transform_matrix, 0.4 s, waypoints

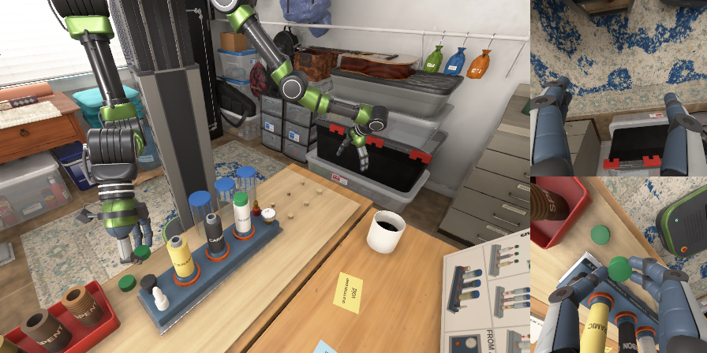R 573 -297 932, 0 0 -100, -91 41 0, 26, tips 0 -22 145, 12 22 147, -12 22 146. L 442 593 790, 0 0 -100, -100 0 0, 126, tips 0 75 145, 12 -74 147, -12 -74 147. Base. Camera 1014 -248 1383, -68 44 -59, 55 84 -1
right matrix: -0.412 -0.911 0.004 0.573 -0.911 0.412 -0.002 -0.297 0.000 -0.005 -1.000 0.932; gripper: 0.026; thumb: 0.000 -0.022 0.145; index: 0.012 0.022 0.147; middle: -0.012 0.022 0.146
left matrix: 0.000 -1.000 -0.002 0.442 -1.000 0.000 -0.002 0.593 0.002 0.002 -1.000 0.790; gripper: 0.126; thumb: 0.000 0.075 0.145; index: 0.012 -0.074 0.147; middle: -0.012 -0.074 0.147
base: 0.000 0.000 0.000

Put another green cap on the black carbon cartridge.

right matrix: -0.411 -0.911 0.001 0.595 -0.911 0.411 -0.002 -0.248 0.001 -0.002 -1.000 1.017; gripper: 0.012; thumb: 0.000 -0.015 0.143; index: 0.012 0.015 0.145; middle: -0.012 0.015 0.145
